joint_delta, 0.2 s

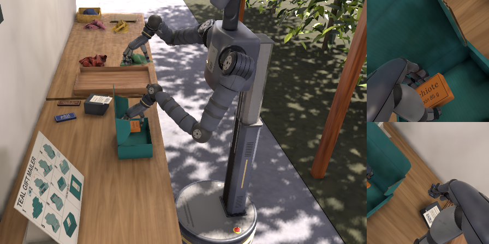R joints 48 55 -30 133 61 -95 41, 453 -218 364, 0 0 -100, 97 26 0, 96, tips 15 -13 123, 21 105 124, 4 106 125, -13 107 121, -28 104 102. L joints 22 6 -48 103 -7 -88 48, 490 -2 112, -1 0 -100, -100 1 1, 47, tips 15 -14 124, 21 -76 125, 4 -76 126, -13 -76 122, -28 -72 109. Torso joints 810. Base. Camera 565 1479 1062, -18 -83 -53, -98 19 5

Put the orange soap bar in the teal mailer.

Rt500500500m500500500l500500500 L500500500500500500500485t500475495i499513498m500507498r500504499l501501500
